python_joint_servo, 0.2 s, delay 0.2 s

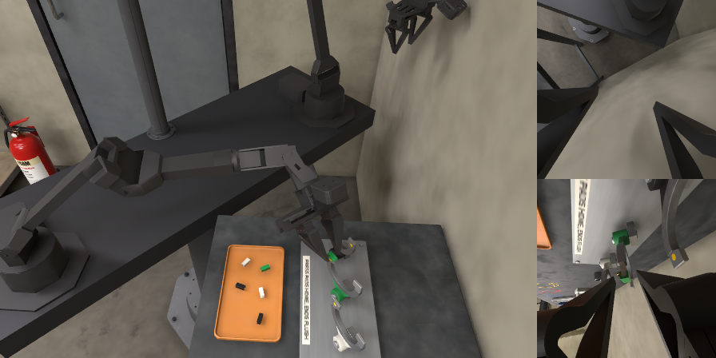R joints 56 50 38 -44 72 69, 529 -21 126, 73 -11 -67, 13 99 -2, 26. L joints 1 -19 91 -2 109 3, 300 471 304, -1 3 -100, -4 100 3, 66. Camera 790 -395 757, -55 46 -70, 66 75 -1
right.servo_j([0.974, 0.881, 0.664, -0.774, 1.259, 1.208])
right.gripper.move(0.026)
left.servo_j([0.017, -0.335, 1.585, -0.028, 1.905, 0.052])
left.gripper.move(0.066)

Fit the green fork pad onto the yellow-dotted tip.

right.servo_j([0.993, 0.819, 0.702, -0.775, 1.297, 1.203])
